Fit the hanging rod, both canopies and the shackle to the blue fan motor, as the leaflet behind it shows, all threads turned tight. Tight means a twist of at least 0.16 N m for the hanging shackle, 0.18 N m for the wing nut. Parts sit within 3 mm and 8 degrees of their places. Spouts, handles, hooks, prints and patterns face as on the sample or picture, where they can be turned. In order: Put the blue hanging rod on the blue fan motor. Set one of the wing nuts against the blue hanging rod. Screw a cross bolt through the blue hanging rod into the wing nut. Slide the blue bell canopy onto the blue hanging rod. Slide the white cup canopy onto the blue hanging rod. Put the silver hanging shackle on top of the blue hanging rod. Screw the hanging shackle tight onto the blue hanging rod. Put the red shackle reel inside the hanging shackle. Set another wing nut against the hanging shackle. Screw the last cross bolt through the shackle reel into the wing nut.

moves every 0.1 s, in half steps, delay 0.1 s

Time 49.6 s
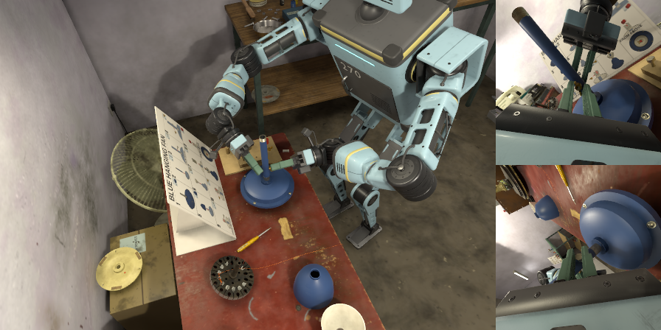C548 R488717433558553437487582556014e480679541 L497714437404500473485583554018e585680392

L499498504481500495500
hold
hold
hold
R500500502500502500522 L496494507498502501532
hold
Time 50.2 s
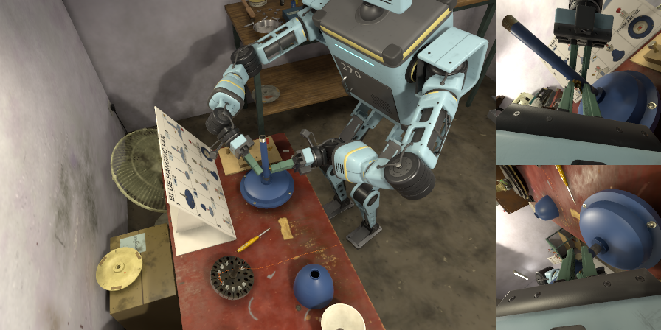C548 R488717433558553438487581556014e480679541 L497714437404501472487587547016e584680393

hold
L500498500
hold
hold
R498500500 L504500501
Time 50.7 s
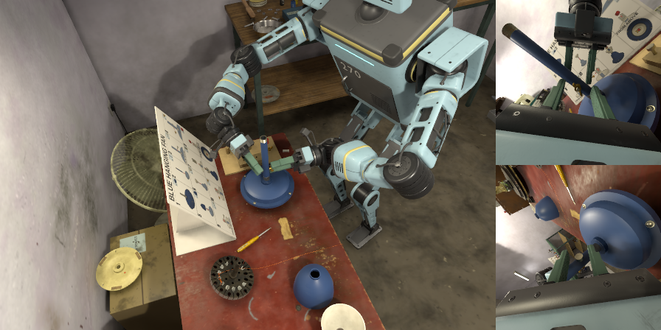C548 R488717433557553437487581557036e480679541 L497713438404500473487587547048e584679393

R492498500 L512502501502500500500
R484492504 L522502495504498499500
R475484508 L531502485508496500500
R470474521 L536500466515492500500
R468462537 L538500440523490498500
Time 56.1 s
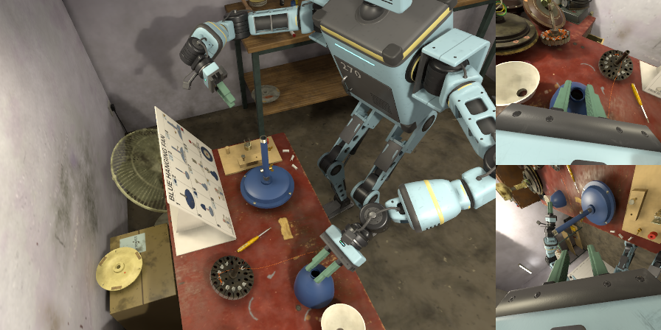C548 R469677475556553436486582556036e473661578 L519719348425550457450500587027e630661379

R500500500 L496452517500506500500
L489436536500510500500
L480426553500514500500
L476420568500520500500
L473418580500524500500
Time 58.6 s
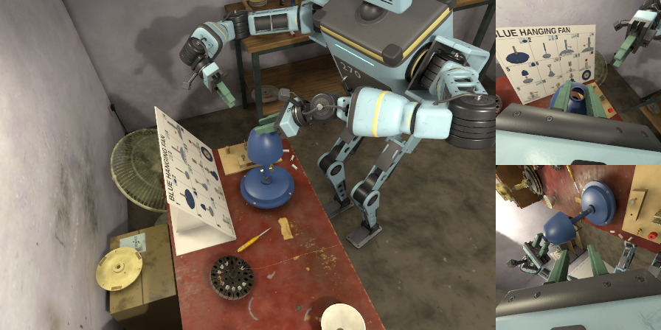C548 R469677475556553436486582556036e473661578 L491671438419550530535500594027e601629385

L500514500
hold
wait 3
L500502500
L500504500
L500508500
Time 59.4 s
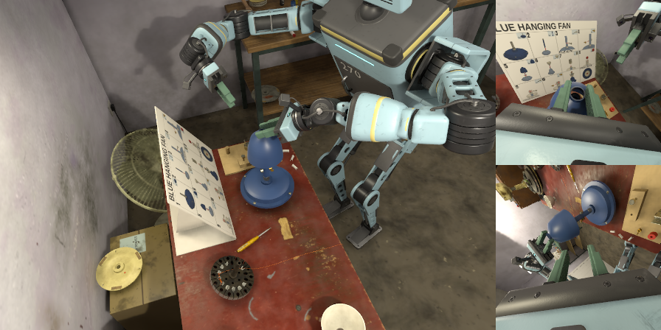C548 R469677475556553436486582556036e473661578 L491674438419550530535500594027e601632384

L498512500
L498518500499500498500
L500526500
L500540500500500500500
L500552500
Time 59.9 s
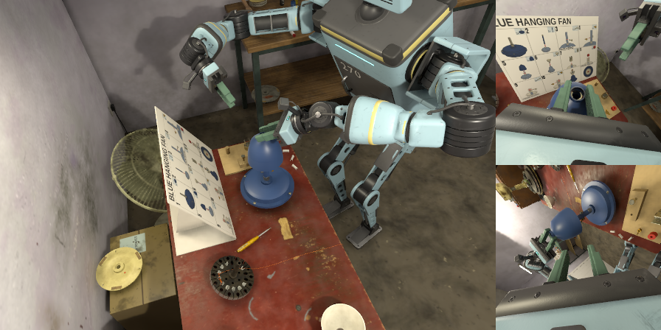C548 R469677475556553436486582556036e473661578 L491679438420551530535500594027e599636384

L500560500
L500566500
L500570500
L500566498
L500556498
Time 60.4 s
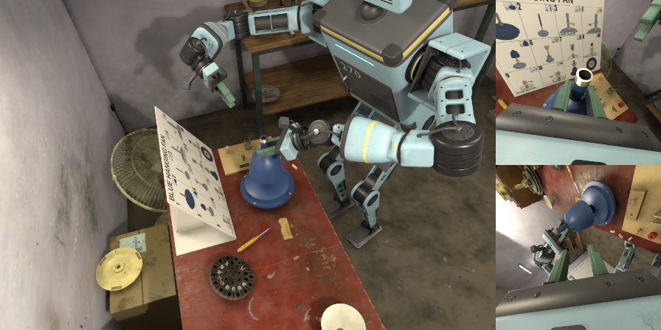C548 R469677475556553436486582556036e473661578 L490694438419551530535500594027e598647382

L502544500
L501528502
L500514500
hold
hold
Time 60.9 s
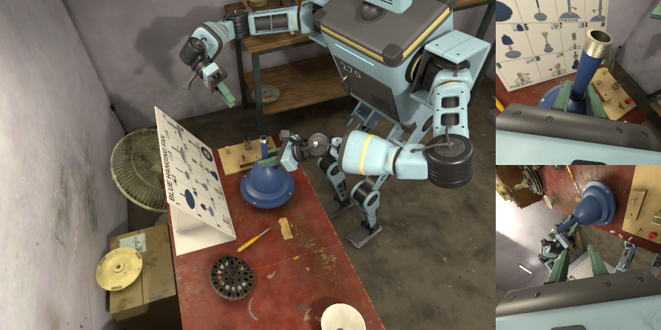C548 R469677475556553436486582556036e472661578 L491704438419550530535500594027e598656382

L500504500
hold
hold
L500504500500500500540
L500504500500500500540
L500502500500500498540
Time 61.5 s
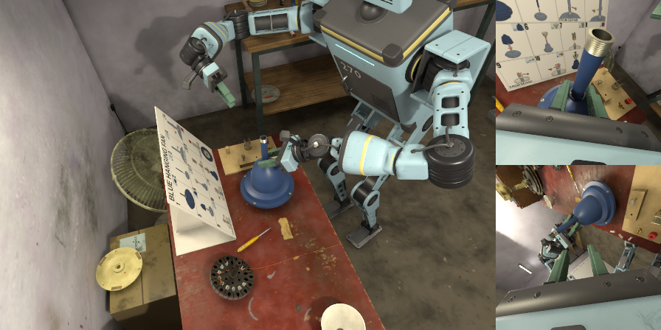C548 R469677475556553436486582556036e473661578 L491704438419550530535500594039e598656382

L500498500498500500540
L500498500498500500540
L500500500500500500535
hold
hold
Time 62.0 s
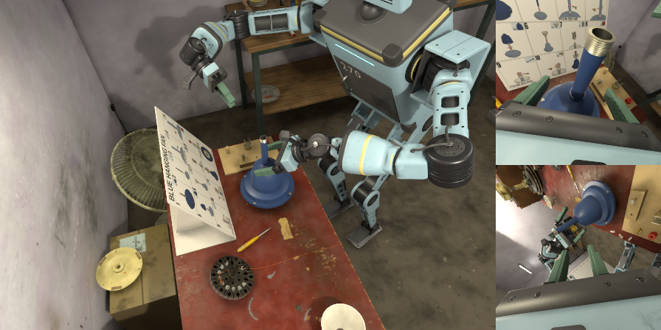C548 R469677475556553436486582556036e473661578 L491704438419551530535500594110e597656382

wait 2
L502498499
L505496497
L514492495
L526486488500498500500
L538480473500494500500
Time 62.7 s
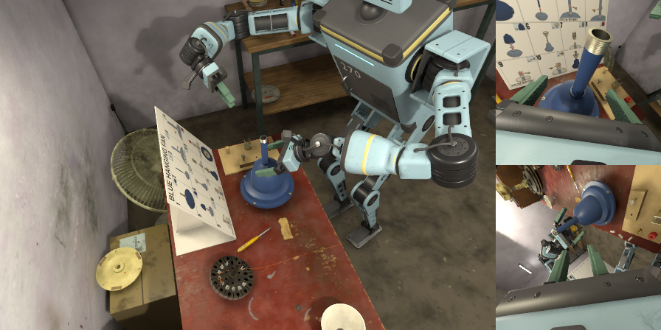C548 R469677475556553436486582556036e473661578 L493703437419551530535500594110e599655382

L547482454500488498500
L550488432501478496500
L550496412501470494500
L549506397501462494500
L547510388502458492500
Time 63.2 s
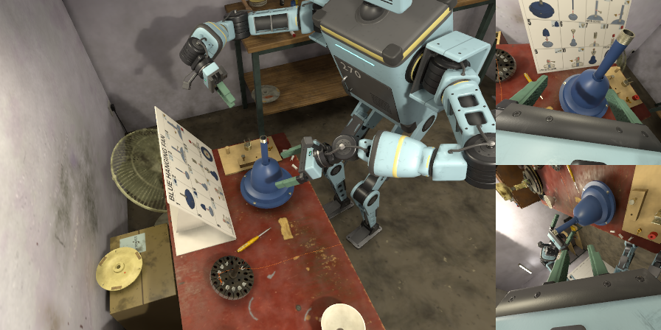C548 R469677475556553436486582556036e473661578 L505700420416553514516499599110e616653378

L548512386502456492500
L546512386500456492500
L548514386500456492500
L550512385500456494500
L550512385500456494500
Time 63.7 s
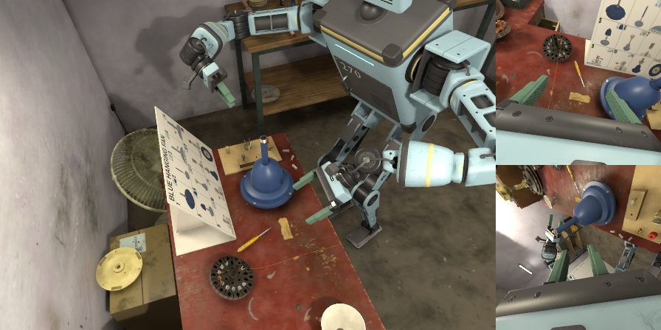C548 R469677475556553436486582556036e473661578 L518703389421559481475498597110e632655378

L550512385502456492500e526496505
L548512386502460492500e522492504
L545514388500464494500
L541518389499470496500
L533522389501478496500
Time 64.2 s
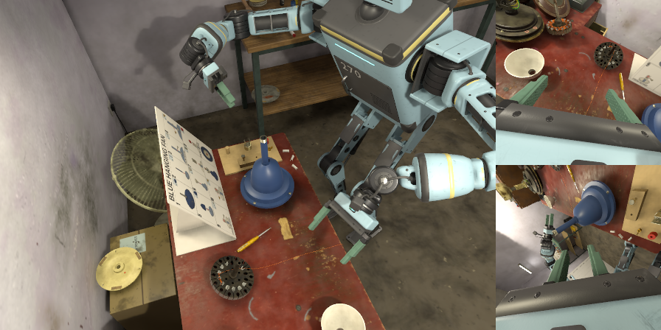C548 R469677475556553436486582556036e473661578 L532707356438563454440500580110e641655380

L525526389500488498500
L518530391
L514530396
L511524408
L510518430e478494496
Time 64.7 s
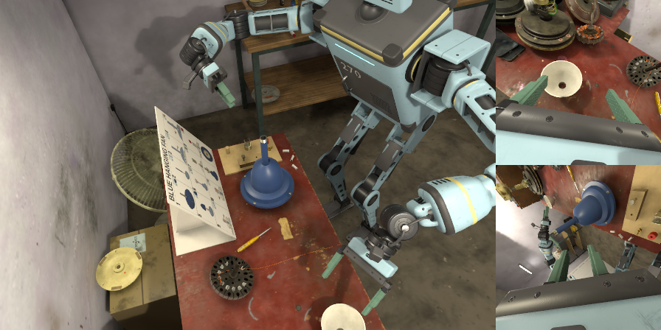C548 R469677475556553436486582556036e473661578 L536714330441564451436500577110e639656379

L506512452498498500500e482494497
L503504472
hold
L500500498500500500500
hold
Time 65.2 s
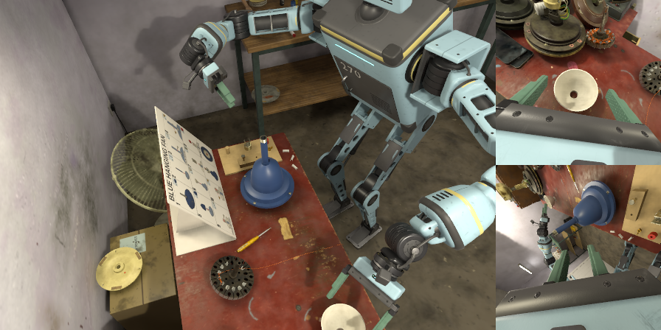C548 R469677475556553436486582556036e473661578 L537717321441564451436500577110e635656379

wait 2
L496508499
L493518496
L490532491
L487542488
L486540490
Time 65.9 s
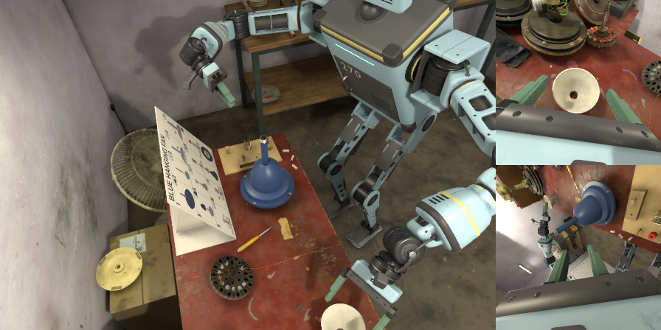C548 R469677475556553436486582556036e473661578 L536721320441564451436500577110e632657378

L487532493
L493522494
L497512497
L500506498
hold
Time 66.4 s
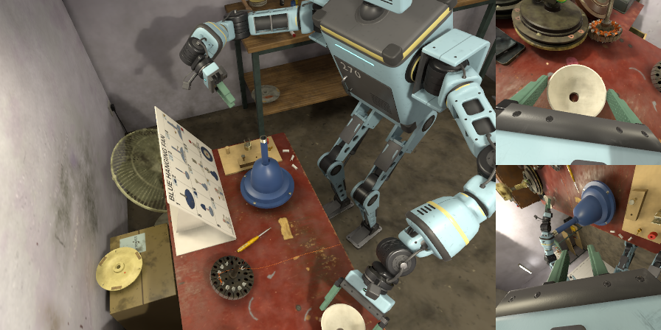C548 R469677475556553436486582556036e473661578 L533728318441564451436500577110e627661378

hold
hold
L498500500502500500496
hold
L500500500500500500496
hold
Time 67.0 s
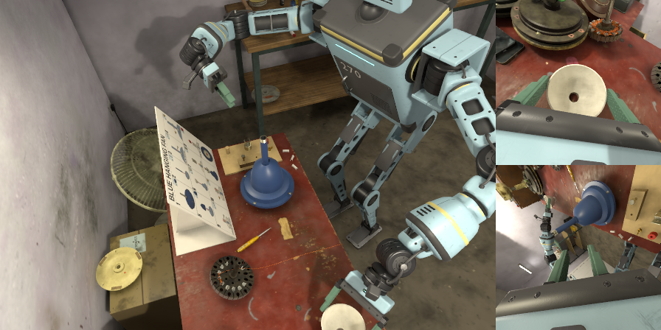C548 R469677475556553436486582556036e473661578 L533729318441565451436499577106e626661378

L500500500500500500496
L500500500
L500500500500500500496
hold
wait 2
L500492500
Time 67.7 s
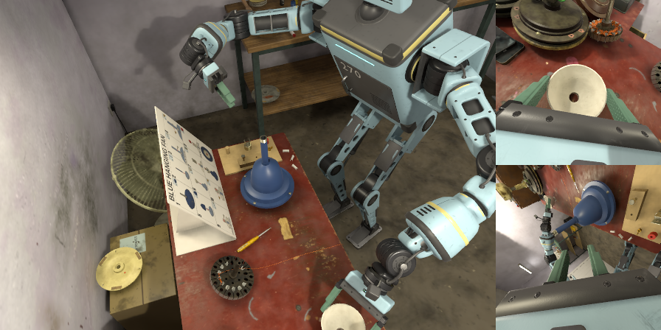C548 R469677475556553436486582556036e473661578 L533729318441565451436499576103e626661378

L500480500500500500505
L499460504
L498442508
L496420515
L491408527500502500500
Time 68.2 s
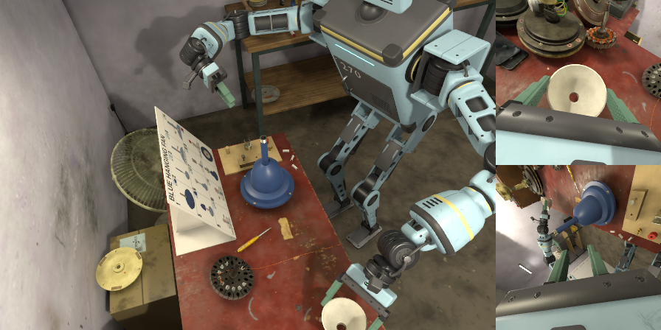C548 R469677475556553436486582556036e473661578 L533719319441565451436499576103e629658378

L485406544500508500500
L476412562500514500500
L469424581500518500500
L461436595500524500500e506476501
L458446605500528500500e502478500
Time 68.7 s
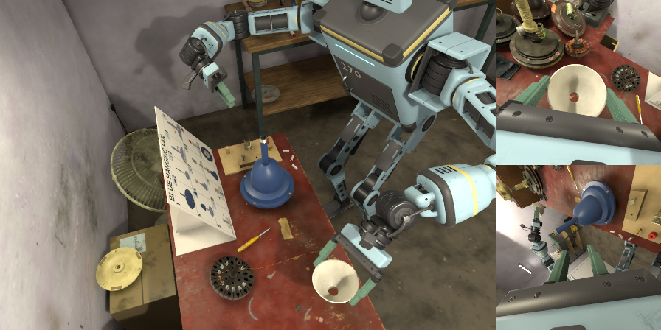C548 R469677475556553436486582556036e473661578 L527696335436564457444500583103e635651379

L455448610502530500500e494478499
L457454611502530499500
L457446611500530500500
L456450613500530500500
L456448613500530500500
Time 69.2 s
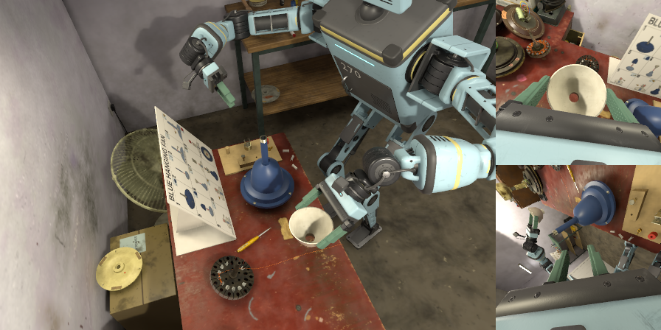C548 R469677475556553436486582556036e472661578 L516682364427565476469500595103e633645379

L457448611500530500500e465472501
L457448611502530500500e460470502
L459450611502528500500e453468504
L459450611500528500500
L461452612500530500500
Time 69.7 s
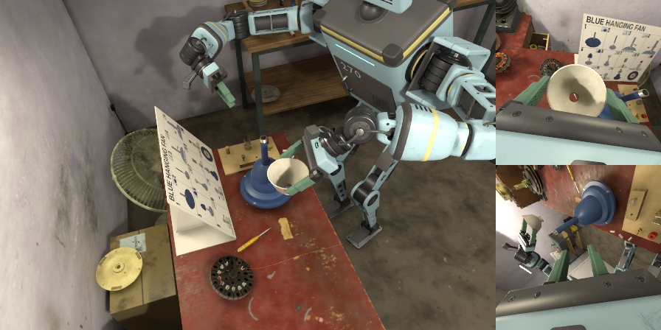C548 R469677475556553436486582556036e473661578 L505668394424565497496500600103e623638379

L460456614500530500500
L460466614500530500500e436476515
L464480615500530500500e438476517
L469496606502528500500e442482518
L475504591501524502500
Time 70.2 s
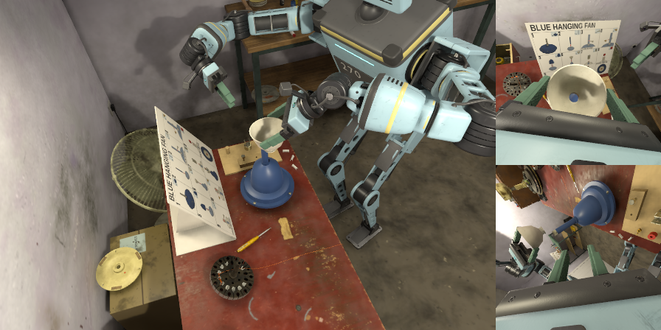C548 R469677475556553436486582556036e473661578 L495660425426565518523500597103e607631383

L483508566500518500500
L490506541500510500500
L495504519
L499502506500502500500
hold
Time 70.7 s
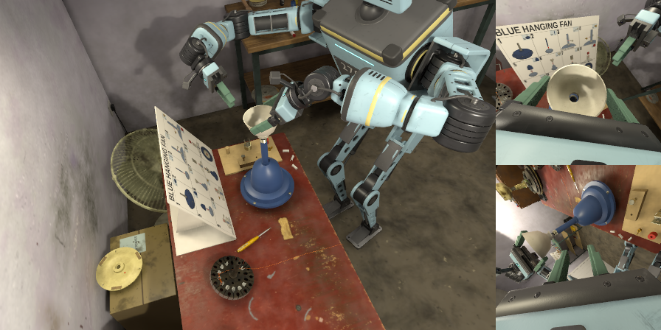C548 R469677475556553436486582556036e472661578 L492661438429565526534500594103e598631386

hold
hold
L500502500
L500504500
L500510498
L500514498
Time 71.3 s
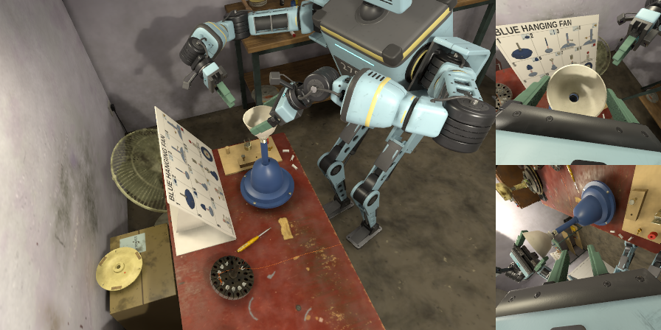C548 R469677475556553436486582556036e472661578 L492662438429565526534500594103e598631385

L502524500501500502500
L502536500
L500552500500500500500
L498562500e497522495
L500570500e495524497
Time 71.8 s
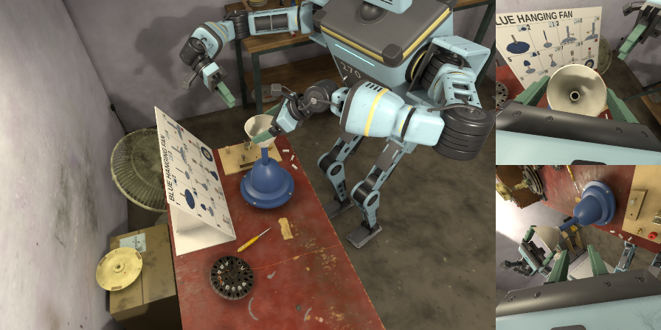C548 R469677475556553436486582556036e472661578 L492673438428564526534500594103e597636384

L500570500
L502564500
L500550500
L500530500
L500514500
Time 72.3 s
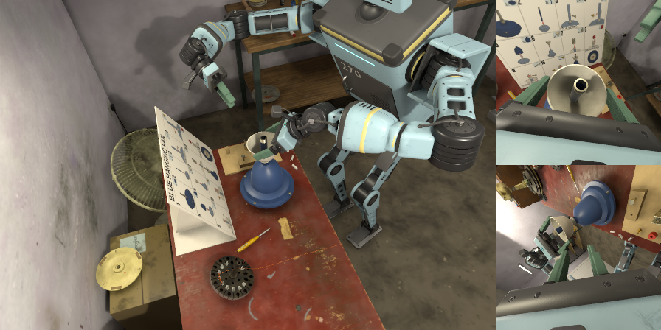C548 R469677475556553436486582556036e473661578 L492687438428564527534500594103e596642383

L500506500
hold
hold
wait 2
R502500500497492503500 L500502500500500500510
R505500503494482509500 L500500500
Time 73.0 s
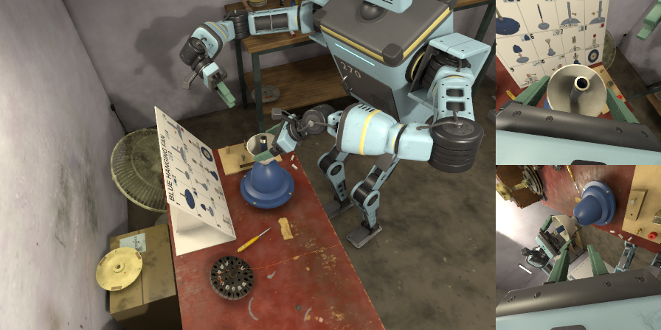C548 R469677475556553436486582556036e473661578 L492688438428564527534500594103e596644383

R508500508490468514500 L502496499
R509502513487456519500 L505488497
R511502515481442526500 L509480496500500502500
R512502516478434529500 L514476495501498504500
R512502518477432531500e498482450 L516474496505494514500
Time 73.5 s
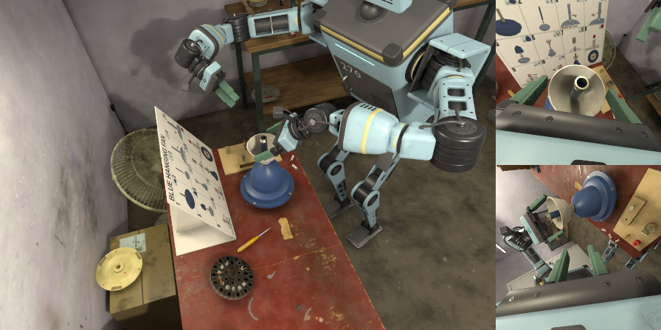C548 R472677478568557454453582532036e472661567 L493686437428564526534500594110e599642383

R512504518479432532500 L513478497507492522500
R510504519479432532500 L513486499508490531500e539562485
R508504517480434530500 L508490500510486540500e541592486
R506512516478434529500e503478472 L509496498512486540500e536604495
R506526516478432529500e502464484 L508496500511486538500e530600504
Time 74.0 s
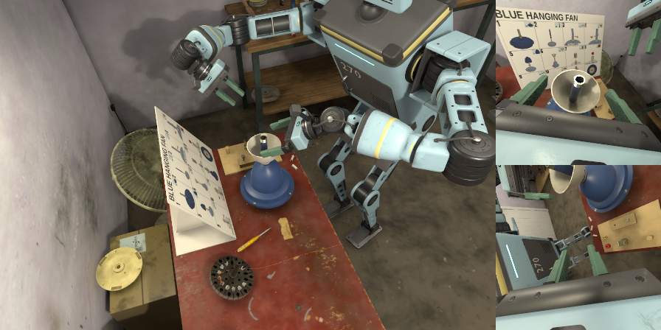C548 R474679482569571485428565478036e472655556 L496681436411540522525501597110e608660380

R504540517477430531500e502466492 L506496500507490531500e523578508
R504558517477430531500e500480500 L504500501505492522500
R502572515477432531500e499498506 L500500500503496511500
R501584513477432531500e498516508
R501588513477430531500e498524516
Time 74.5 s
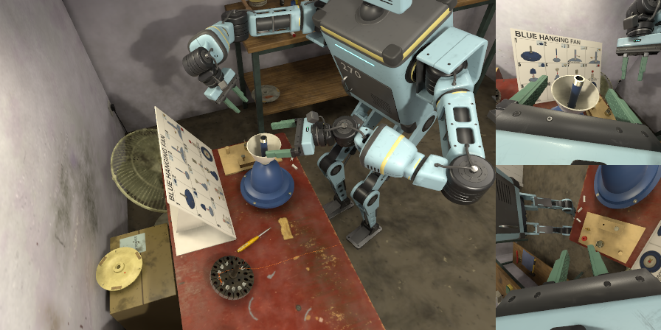C548 R476691486550586506442539429036e472651556 L498680436404521517518500598110e612672381

R501590513477430531500 L500502500
R499588510477430531500
R500586506477432531500
R500578506480438528500
R501568504483446525500
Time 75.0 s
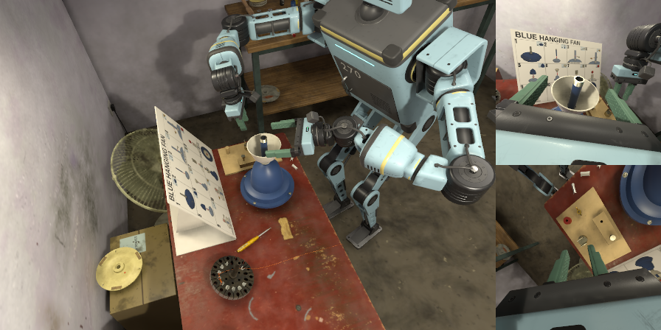C548 R476717489514599507498508400036e472660563 L498680436404520517518500598110e612672381

R501550502487460517500
R501532502491474512500
R500516502494486507500
hold
hold
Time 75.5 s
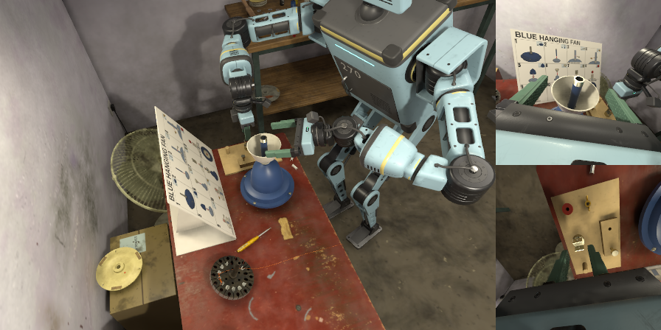C548 R476726490500600500525500403036e472663567 L498680436404520517518500598110e612672381

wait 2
R500508500 L498502500500500502460
R500518500 L496502501500500502460
R500532500 L493506502500500500460
R500540500 L491506502500500500460
R500538500 L487510501500500500460
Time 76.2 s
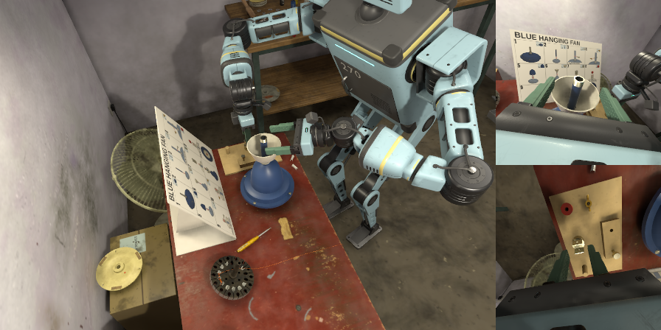C548 R476730490500600500525500403036e472665566 L497681436404520517518500598078e611673381

R500530500 L485512502
R498520500 L485512502
R500514500 L485512502
L487512501
L489510501
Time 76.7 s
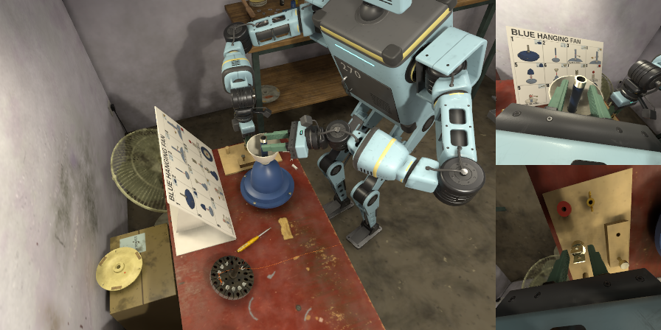C548 R476738490501600500525500403036e473669566 L493684437404520517518500598038e608676383

L491506502
hold
L498502500
hold
L500500500
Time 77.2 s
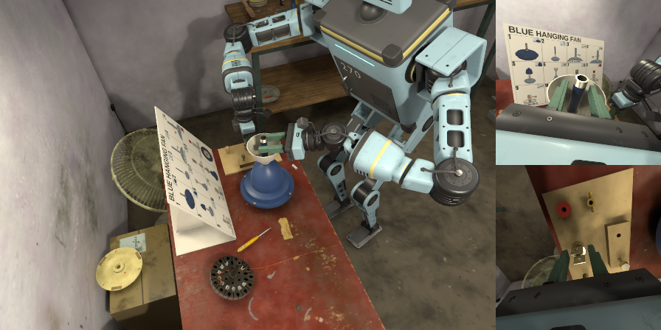C548 R476738490500600500525500403036e473669566 L491685437404520517518500598038e606677383

hold
R500500500500500500464 L500500500500500500462
hold
L500500500
hold
hold
